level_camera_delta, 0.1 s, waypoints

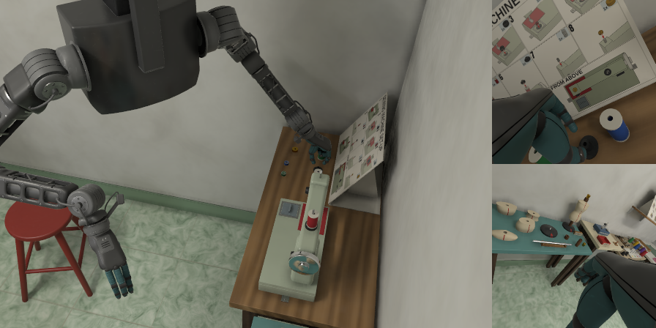R -315 1086 736, 0 100 0, 52 0 -86, 96, tips 15 -12 123, 21 106 124, 4 106 125, -13 107 122. L 314 1308 1424, 0 100 -1, -100 0 6, 15, tips 15 -26 125, 16 -68 126, 6 -44 75, -10 -40 66. Base. Camera 1355, 1 68 73, 100 -2 0

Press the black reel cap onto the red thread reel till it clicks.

R500499500500499500500 L502522498500500500499t500500500i500500500m500501500r500500500 B500500500
